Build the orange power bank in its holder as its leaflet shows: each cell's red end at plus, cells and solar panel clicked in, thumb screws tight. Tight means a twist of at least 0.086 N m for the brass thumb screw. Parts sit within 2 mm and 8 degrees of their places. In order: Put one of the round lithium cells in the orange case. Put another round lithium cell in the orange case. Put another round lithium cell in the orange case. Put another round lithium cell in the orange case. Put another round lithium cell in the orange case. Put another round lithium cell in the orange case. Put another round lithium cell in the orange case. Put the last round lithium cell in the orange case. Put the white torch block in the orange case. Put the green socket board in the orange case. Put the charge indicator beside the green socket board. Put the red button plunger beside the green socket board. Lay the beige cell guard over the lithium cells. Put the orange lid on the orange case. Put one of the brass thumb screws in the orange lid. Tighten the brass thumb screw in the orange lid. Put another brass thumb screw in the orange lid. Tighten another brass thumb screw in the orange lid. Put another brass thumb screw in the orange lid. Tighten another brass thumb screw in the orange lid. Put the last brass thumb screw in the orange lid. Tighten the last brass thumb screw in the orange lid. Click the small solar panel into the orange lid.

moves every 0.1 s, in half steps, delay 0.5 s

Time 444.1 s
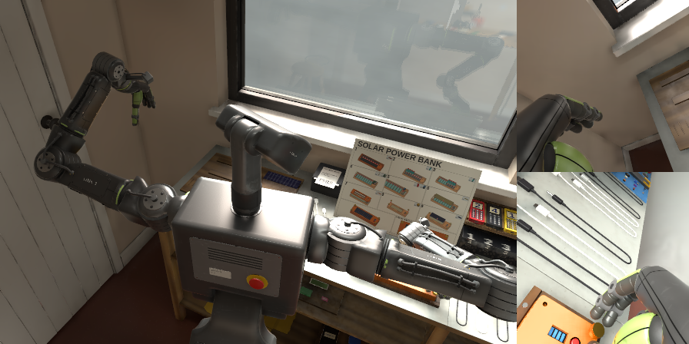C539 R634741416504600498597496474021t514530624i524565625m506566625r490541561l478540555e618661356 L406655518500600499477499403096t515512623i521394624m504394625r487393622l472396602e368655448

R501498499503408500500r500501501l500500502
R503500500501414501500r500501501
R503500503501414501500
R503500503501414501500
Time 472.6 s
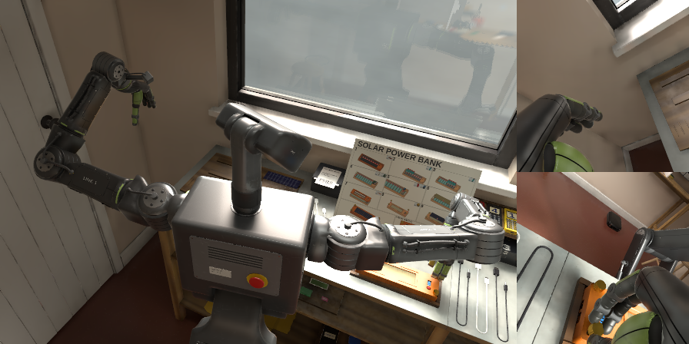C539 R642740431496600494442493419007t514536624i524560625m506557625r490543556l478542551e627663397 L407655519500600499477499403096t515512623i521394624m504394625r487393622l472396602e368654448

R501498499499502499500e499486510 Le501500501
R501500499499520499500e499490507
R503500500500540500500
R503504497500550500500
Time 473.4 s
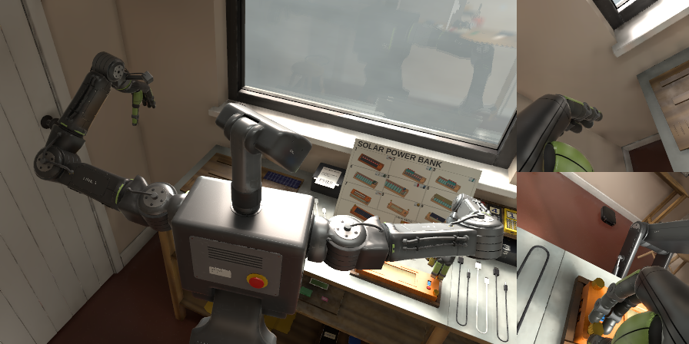C539 R642740431496600494430493429007t514537624i524560625m506557625r490543556l478542551e627662398 L406655519500600499477499403096t515512623i521394624m504394625r487393622l472396602e368655448

R503502497503590500500
R501500496503600500500
R501500496500602500500
R501500496500600500500
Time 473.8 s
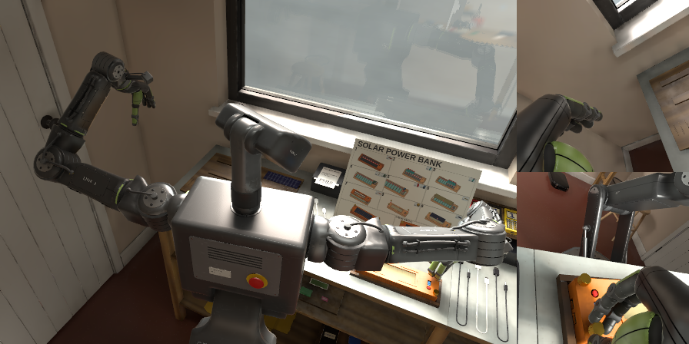C539 R642741430495600496408494461006t514537624i524560625m506557625r490543556l478542551e627663393 L406655518500600499477499403096t515512623i521394624m504394625r487393622l472396602e368655448

R501500496501600499500e464506391
R499500496501602499500
R499500496503602500500
R497500497501600499500e453496414
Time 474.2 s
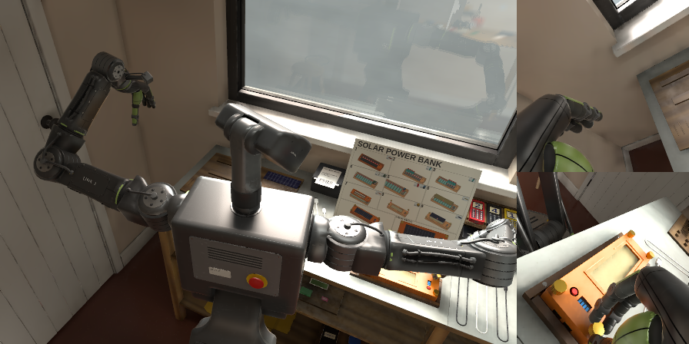C539 R642741430494600500405494530006t513537624i524560625m506557625r490543556l478542551e626664377 L406655518500600499477499403096t515512623i521394624m504394625r487393622l472396602e368655448

R497502497501596499500
R497500500503572500500
R499500501501540499500
R500500503501524499500
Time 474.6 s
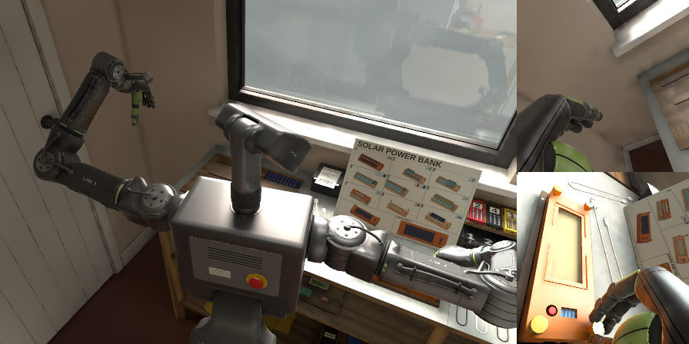C539 R642741429497600504452495587006t514537624i524560625m506557626r490543556l478542551e618664355 L406655518500600499477499403096t515512623i521394624m504394625r487393622l472396602e368655448

R501500501500520500500
R500500500500520500500
R499500501500520500500
R500500500500522500500t503508498i499493498
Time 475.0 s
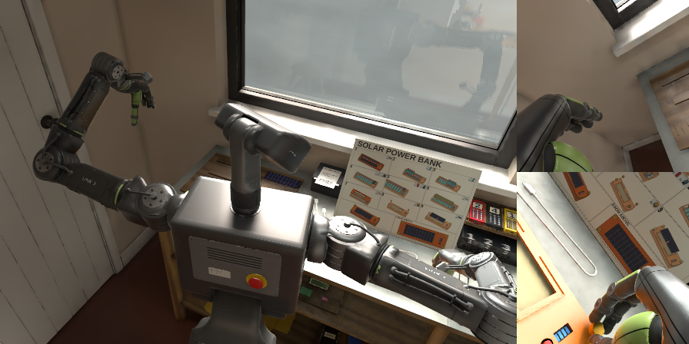C539 R642741429500600505503495600006t513537624i524560625m506557625r490543556l478542551e612659346 L406655518500600499477499403096t515512623i521394624m504394625r487393622l472396602e368655448

R500500500500522500500e509462523
R499500501500520500500t503509497e507462521
R494500503499520501500t502507498i498495498m501497498
R496500504500520503500e500498500
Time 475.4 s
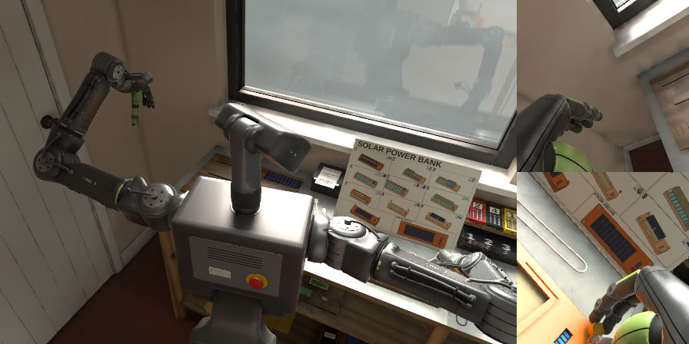C539 R642741429502600505518495598006t513537624i524559625m506557625r490543556l478542551e612653346 L406655518500600499477499403096t515512623i521394624m504394625r487393622l472396602e368655448

R497498503501520501500t502508497i498495498e494518486
R499498501500520500500t503510497i499494498
R499498504500522500500t503511496m500496498
R499496504500522500500t503511497e493528485
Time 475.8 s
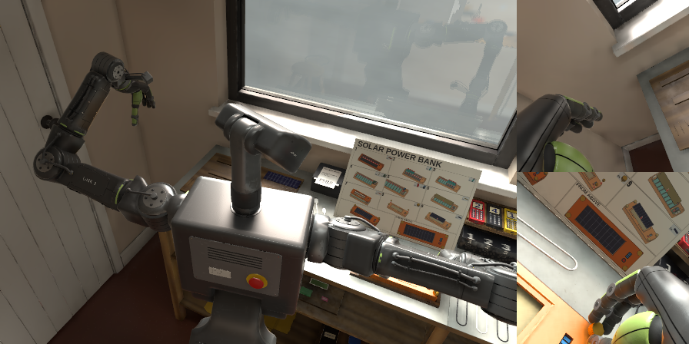C539 R642741429503600504533495594007t514536624i524559625m506557625r490543556l478542551e614646350 L406655518500600499477499403096t515512623i521394624m504394625r487393622l472396602e368655448

R499496504500522500500
R499496504500520500500e499512496
R499496504501520499500
R497496506500526500500
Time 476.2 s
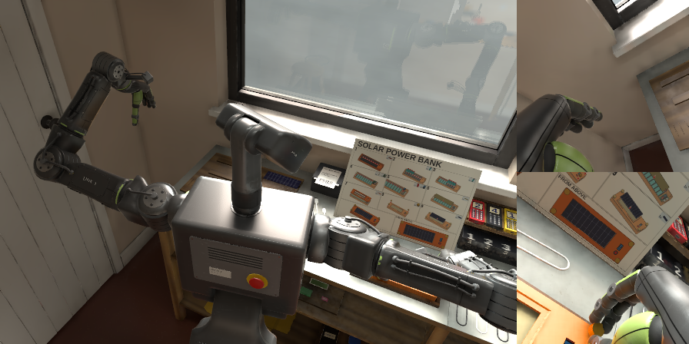C539 R642741429503600504548495588007t514536624i524559625m507557625r490543556l478542551e612652346 L407655518500600499477499403096t515512623i521394624m504394625r487393622l472396602e368655448

R496496507500554500500
R496496510500584500500
R496496510500598500500
R496496513500600500500
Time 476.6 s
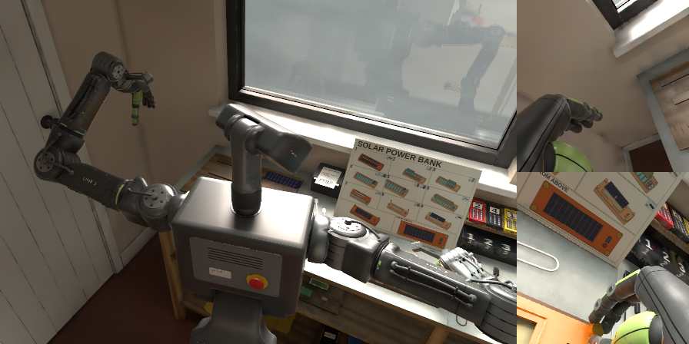C539 R642741429505600504561494579007t514536624i524559625m507557625r490543556l478542551e611655345 L407655518500600499477499403096t515512623i521394624m504394625r487393622l472396602e368655448

R497496514500600500500t505512496
R497496514500600500500
R499496516499602499500
R500494517500602500500
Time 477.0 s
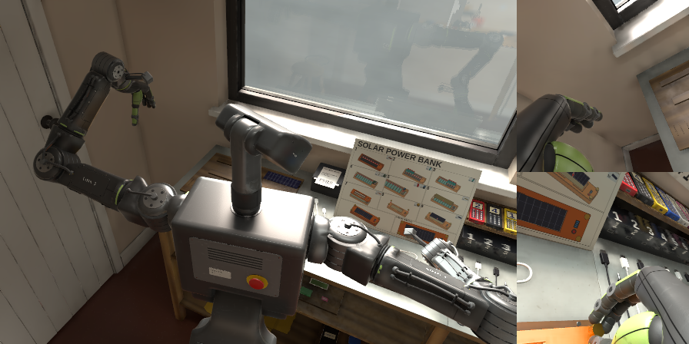C539 R641741429506600501593494536007t513536624i524559625m507557625r490543556l478542551e615663351 L406655518500600499477499403096t515512623i521394624m504394625r487393622l472396602e368655448

R502494516500600500500t507510497m499494498
R502496513500592500500
R502494510500560500500e508492552
hold
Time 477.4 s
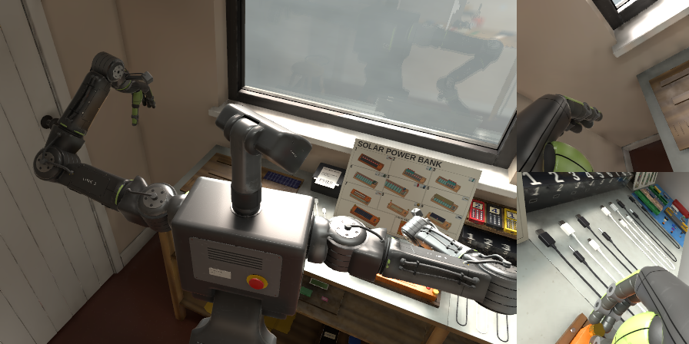C539 R641741430506600497592493462007t512537624i524559625m507558625r490543556l478542551e625664373 L406655518500600499477499403096t515512623i521394624m504394625r487393622l472396602e368655448

R501496507501504501500t503508498i498491497m500493497
hold
hold
R500498500503500503500t500506498i499494498m500494497
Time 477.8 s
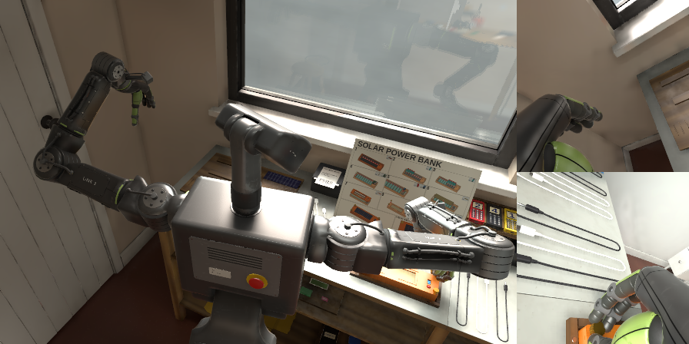C539 R641740431505600494553492416007t515538624i524560625m506559626r490543556l478542551e627663389 L406655518500600499477499403096t515512623i521394624m504394625r487393622l472396602e368654448

R501498493504500504500t500502499i500498499m500498499
R503498494504498504500t500499500i500501500m500501500
R501498496501490501500t500498500i500504500m500504500
R500500497500452500500t500496500i500506500m500506500
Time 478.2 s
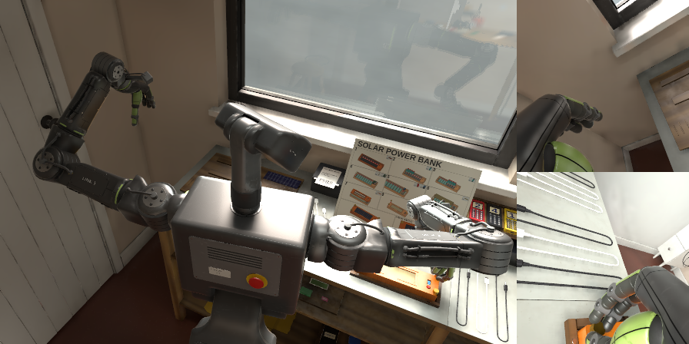C539 R641740431505600494551492414007t517538624i524560625m506560626r490543556l478542551e627663389 L406655518500600499477499403096t515512623i521394624m504394625r487393622l472396602e368654448

R500500497499410501500i500504500
R499498496499390501500i500501500
R499498493500386500500t500497500r500499504l501498502e468508387
R497498494500386500500t499498500r500499503l500499502
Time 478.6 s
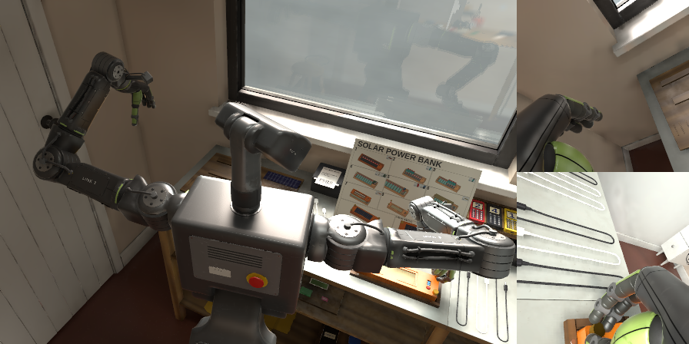C539 R642740431503600496554495416011t517535624i524561625m506561626r490543556l478542551e627663386 L406655518500600499477499403096t515512623i521394624m504394625r487393622l472396602e368654448

R499498496500386500500t499498500l500499502
R500498497500386500500t499499500m501499500r500500502l501498503e442490393
R501498499500390500500t499499500m501499499l501497503
R501496499501410501500r500497504l501499505
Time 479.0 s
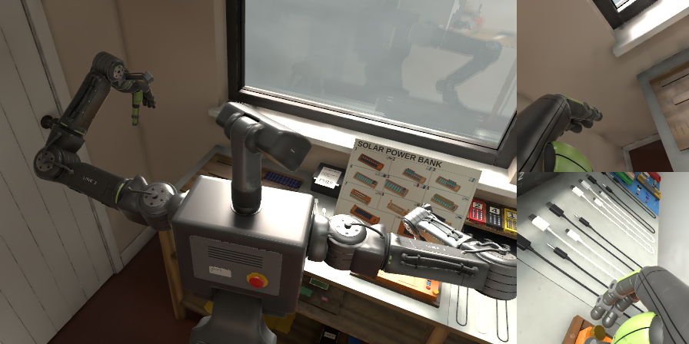C539 R642741430504600498597496475018t517531624i524564625m506565626r490542556l478542551e623664368 L406655518500600499477499403096t515512623i521394624m504394625r487393622l472396602e368655448

R504498499501428501500r500498504
R503498500503440500500l500501503
R503498500503446500500r500500502
R503498500501460501500r500500502l500500501
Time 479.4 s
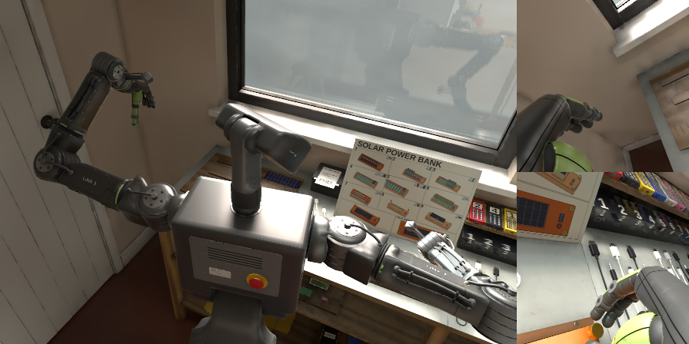C539 R642741429503600500584498555020t516530624i524564625m506565626r490542560l479539555e613662347 L406655518500600499477499403096t515512623i521394624m504394625r487393622l472396602e368655448

R501500501500474500500
R501500504501478499500r500501501e510470527
R503498503501480499500r500501501
R504498501499480499500e503504503
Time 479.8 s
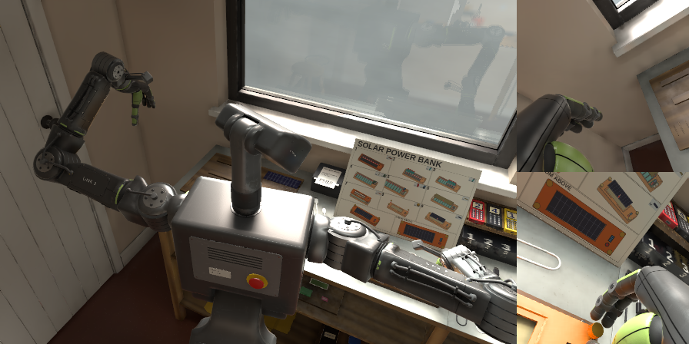C539 R642741429502600501548498588020t515530624i524564625m507564625r490540564l479539559e613651347 L406655518500600499477499403096t515512623i521394624m504394625r487393622l472396602e368655448

R503496500499480499500
R500498500500478500500
R500498500500478500500e496526484
R500498503500478500500
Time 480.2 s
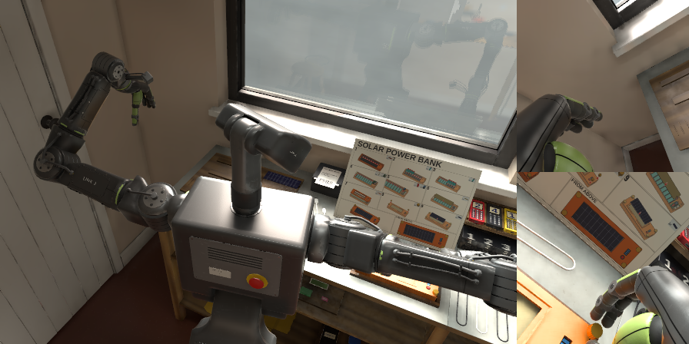C539 R643740429502600502531497595020t515530624i524564625m507564625r490540566l478539559e615644353 L406655518500600499477499403096t515512623i521394624m504394625r487393622l472396602e368655448

R500498503499480499500
R501498501499470499500
R501498501497444500500
R504498504500420500500
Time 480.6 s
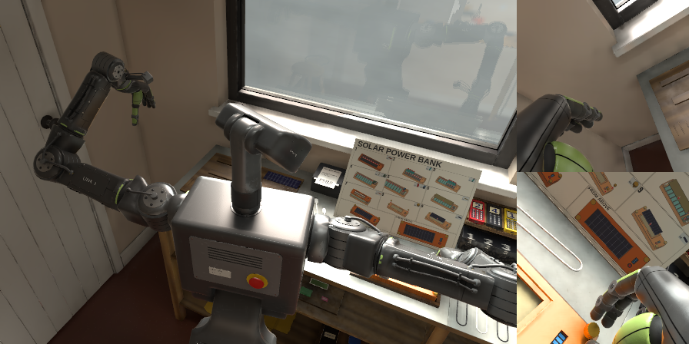C539 R643740430502600502516498599020t515530624i524564625m507564625r490540566l478539559e614650350 L406655518500600499477499403096t515512623i521394624m504394625r487393622l472396602e368655448

R503500506500404500500
R500500506497392500500
R499500507496386499500
R499500507497386500500
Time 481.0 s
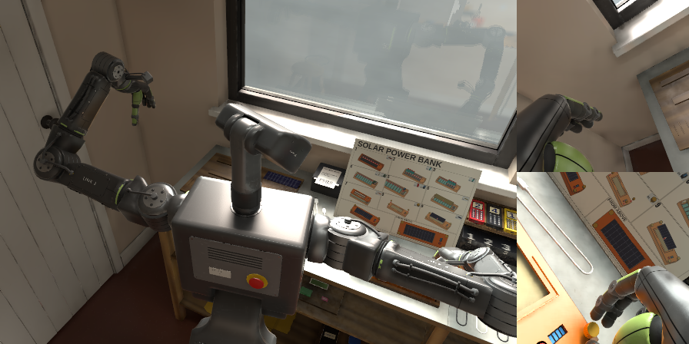C539 R643740430501600501489499599020t515530624i524564625m507564625r490540566l478539559e615657350 L406655518500600499477499403096t515512623i521394624m504394625r487393622l472396602e368655448

R497502506497388500500
R496504504497384500500
R496502501496384499500
R497502500497384497500i500499500
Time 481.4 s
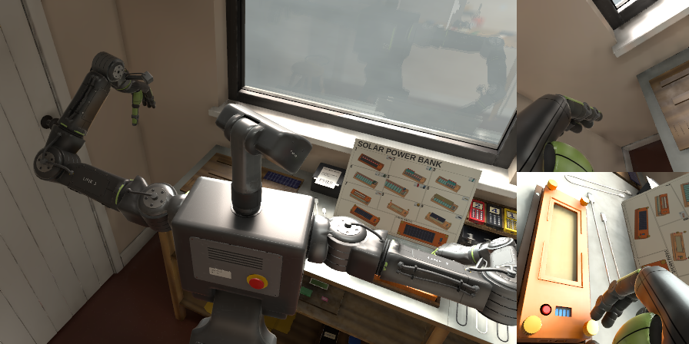C539 R643740431500600502422499562020t515530624i524564625m507564625r490540566l478539559e623662366 L407655518500600499477499403096t515512623i521394624m504394625r487393622l472396602e368655448

R499502501497386497500e503498559
R499502499497388497500
R500500500497420497500
R503500500497464497500i499495500
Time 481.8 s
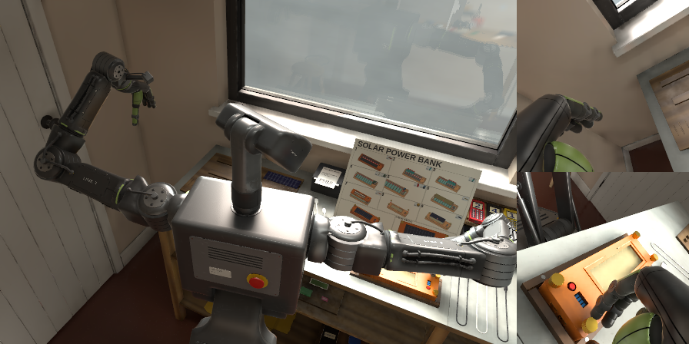C539 R642740432498600500402498483020t515530624i524565625m507564625r490540566l478539559e627665387 L407655519500600499477499403096t515512623i521394624m504394625r487393622l472396602e368655448

R503500500i499494499
Ri499493499
Rt500502500m500498500
R501502496500502500500t500505500i500495499m500495500
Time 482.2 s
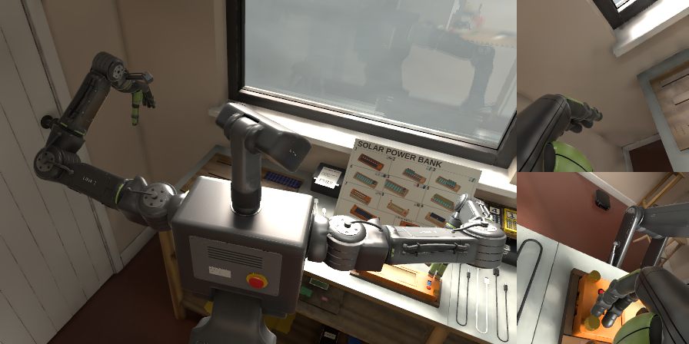C539 R642740432499600498439498420022t515530624i524568626m507564625r490540566l478539559e627664395 L406655519500600499477499403096t515512623i521394624m504394625r487393622l472396602e368655448

R501502487499504501500i500496499
R500502486499506499500t500504500m500495500
R500502492499504499500t500504500m499500500
R500502497500504500500t499504500m500501500
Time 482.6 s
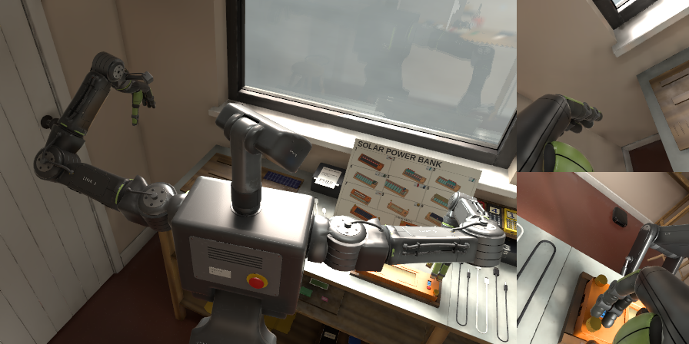C539 R642740432499600497443497418021t515530624i524567626m507564625r490540566l478539559e627664396 L406655518500600499477499403096t515512623i521394624m504394625r487393622l472396602e368655448

R499500499500504500500t500502499i500498499m500499499
R500500497500534500500t500504498i499497499m500497499r500500498l500500498
R500500497500574500500r500500497l501500497
R501498496500598500500t500505499i499498500m500497500
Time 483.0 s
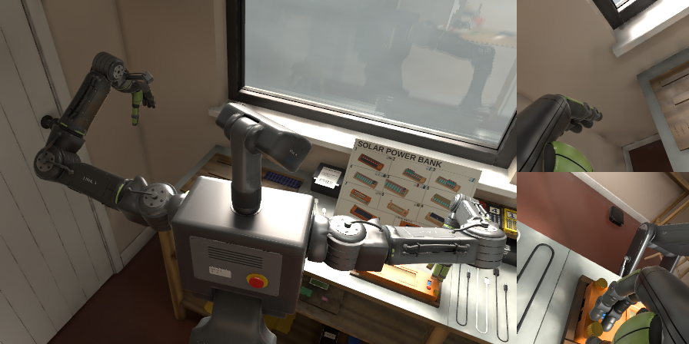C539 R642740430499600496440496420012t515534625i524564625m506559625r490540566l478539559e627664394 L406655518500600499477499403096t515512623i521394624m504394625r487393622l472396602e368655448

R501498496501604499500t502506499i500497500r500500497l501501497
R501498496501606499500t503507498i500496499m500497499r500500497
R500498494500606500500t503508498l500500498
R500496494500606500500t503509497i499495498m500497498r500500497l500500498
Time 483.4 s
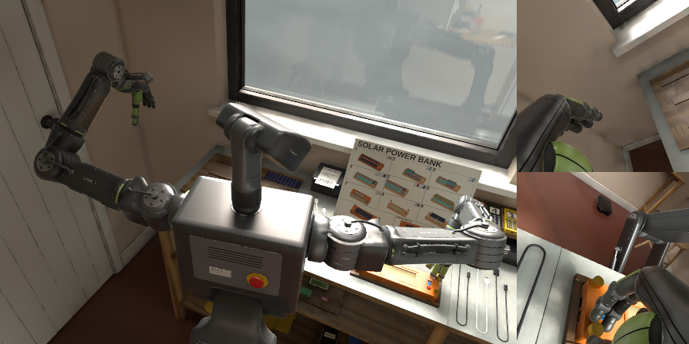C539 R642741430498600497421496439009t515536624i523562625m506558625r490540564l478539558e627665393 L406655519500600499477499403096t515512623i521394624m504394625r487393622l472396602e368655448

R500496494501604499500t503509497l500501498e476490404 Le499500501
R499496496503604500500r500501497l500501498
R496498496503606500500i499493498m500497499l500501498
R494496497501604499500t504509497r500501498
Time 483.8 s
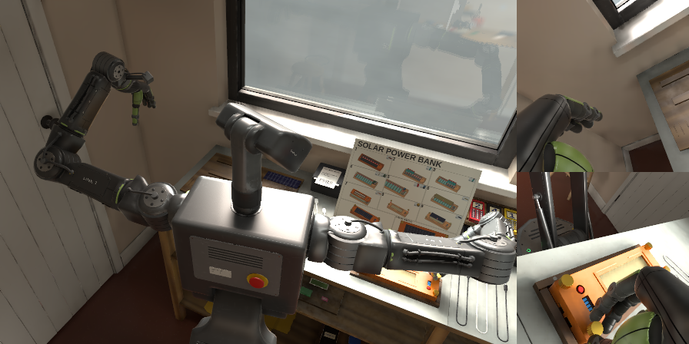C539 R642741430497600499401498513007t514537624i524561625m506557624r490540561l479540555e626664380 L407655518500600499477499403096t515512623i521394624m504394625r487393622l472396602e368655448

R494496497501606499500l500501499
R494496500503588500500
R496496501503562500500r499501499
R496496501503548500500
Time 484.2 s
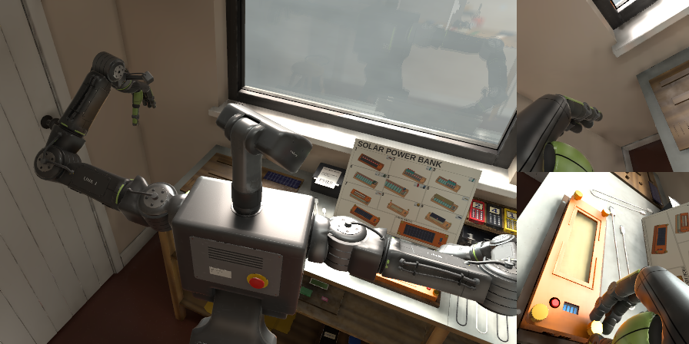C539 R643741429498600501438498578006t514537624i524561625m506556624r490541558l479541552e620662360 L407655518500600499477499403096t515512623i521394624m504394625r487393622l472396602e368655448

R496496501501544499500
R497498503500542500500e503446520
R499498501500534500500i498493498m500499500r500501499
R496496504501522501500e507456530
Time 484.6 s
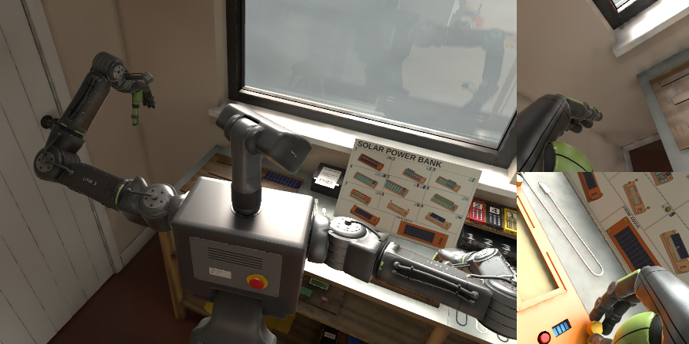C539 R642741429500600501497499600006t515537624i524561625m506555624r490541557l478542551e614655349 L406655518500600499477499403096t515512623i521394624m504394625r487393622l472396602e368655448

R493496504501516501500e500488506
R494496506501516501500
R496496504501518501500
R496494504500518500500
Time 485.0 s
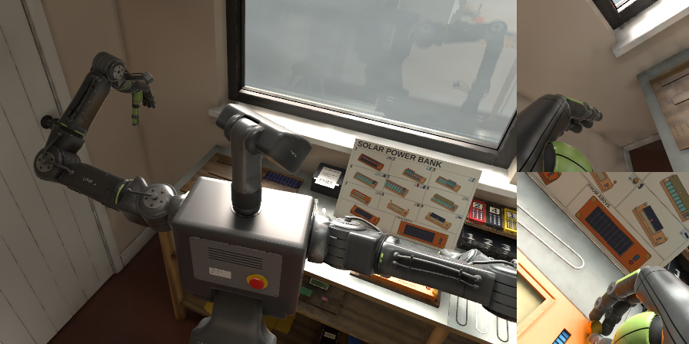C539 R642741429501600501527498596006t515537624i524561625m506555624r490542556l478542551e615644353 L406655518500600499477499403096t515512623i521394624m504394625r487393622l472396602e368655448

R496494504500518500500
R496494504500518500500e496522487
R496496507500518500500t505510497
R496496507500518500500
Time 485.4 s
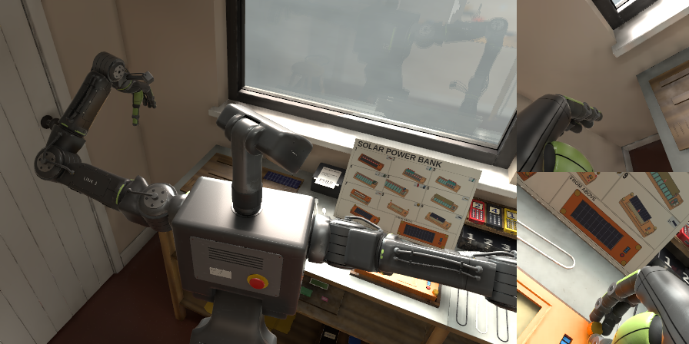C539 R642741429501600502539498592006t514537624i523561625m506555624r490543556l478542551e614645352 L407655518500600499477499403096t515512623i521394624m504394625r487393622l472396602e368655448

R496494507500518500500
R496496507500526500500
R494496509500554500500
R496494510500582500500
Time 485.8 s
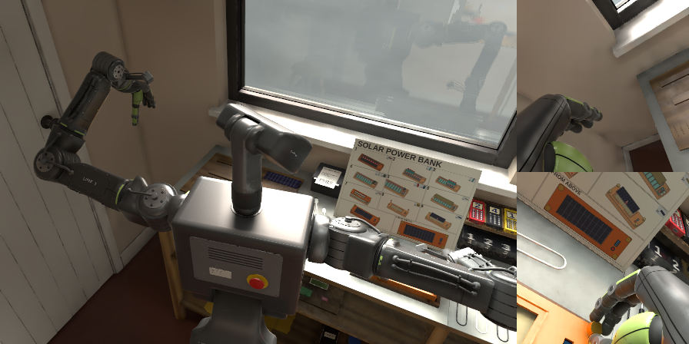C539 R642741429502600501551498586006t514537624i523561625m506555624r490543556l478542551e613650348 L407655518500600499477499403096t515512623i521394624m504394625r487393622l472396602e368654448

R496494513500598500500
R497494514501602499500
R497494514501604499500
R499494516500604500500t506510497m500501500
